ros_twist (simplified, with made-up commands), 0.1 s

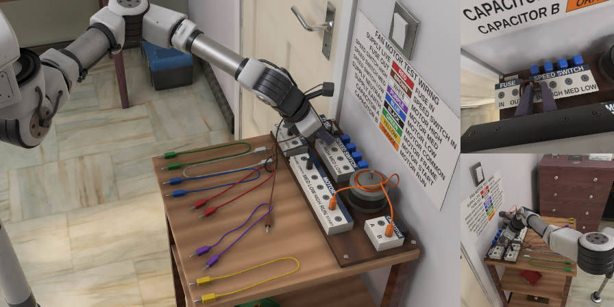R 863 -187 878, 61 -19 -77, -30 -95 -1, 17. Base. Camera 80 -944 1802, 41 61 -68, 83 -56 -1

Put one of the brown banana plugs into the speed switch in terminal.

twist: {linear: {x: 0.000, y: 0.000, z: 0.000}, angular: {x: 0.00, y: 0.00, z: 0.00}}
gripper: {position: 0.025}
cmd_vel: {linear: {x: 0.000, y: 0.000}, angular: {z: 0.00}}
